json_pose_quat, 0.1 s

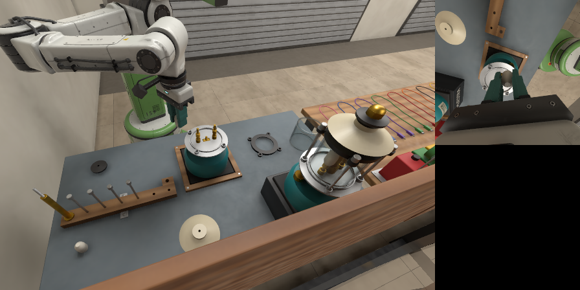R 675 -90 239, -1 0 -100, -97 -26 0, 23. Base. Camera 1107 -257 637, -54 39 -75, 55 83 4
{"arm": {"position": [0.675, -0.090, 0.239], "rotation": [0.000, 0.793, -0.609, -0.003], "gripper": 0.023}, "base": [0.000, 0.000, 0.000]}

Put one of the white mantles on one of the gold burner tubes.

{"arm": {"position": [0.688, -0.055, 0.265], "rotation": [-0.001, 0.793, -0.609, -0.004], "gripper": 0.022}}
